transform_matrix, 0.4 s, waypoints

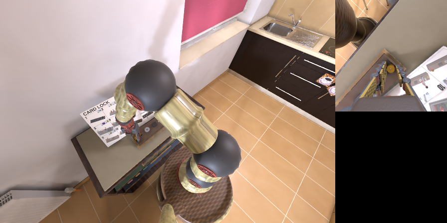R 420 196 76, -1 0 -100, 53 85 0, 29. Base. Camera 37 160 905, 47 -27 -84, -49 -87 0
matrix: -0.847 0.531 -0.011 0.420 0.531 0.847 0.003 0.196 0.010 -0.003 -1.000 0.076; gripper: 0.029
base: 0.000 0.000 0.000

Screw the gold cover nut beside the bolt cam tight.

matrix: -0.977 -0.215 -0.010 0.420 -0.215 0.977 0.000 0.195 0.010 0.002 -1.000 0.075
